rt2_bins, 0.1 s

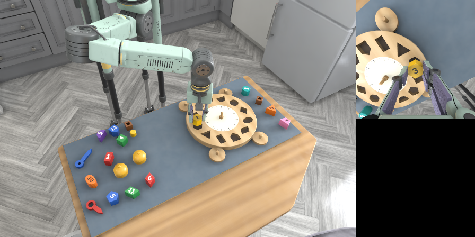R 651 50 89, 0 0 -100, -54 -84 0, 33. Base. Camera 1205 -324 838, -58 31 -75, 47 88 0

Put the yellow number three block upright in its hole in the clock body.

0 128 128 125 128 128 127 204 128 128 128
